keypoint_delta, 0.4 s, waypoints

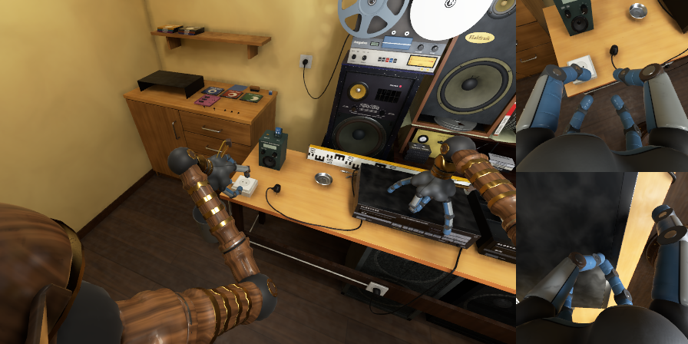R 610 697 581, 1 100 0, -88 1 -48, 0, tips 0 -6 177, 115 0 177, -2 8 177, -116 0 177. L -82 617 669, 48 71 52, 86 -50 -11, 62, tips 0 41 179, 40 0 178, 0 -40 179, -41 0 179. Camera 814, 0 66 75, 100 0 0

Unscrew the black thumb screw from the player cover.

R499501498490501506506500490t500512492i501500500m502483489r500500500 L500500500504498500496503501t500501500i500500500m501499500r500500500
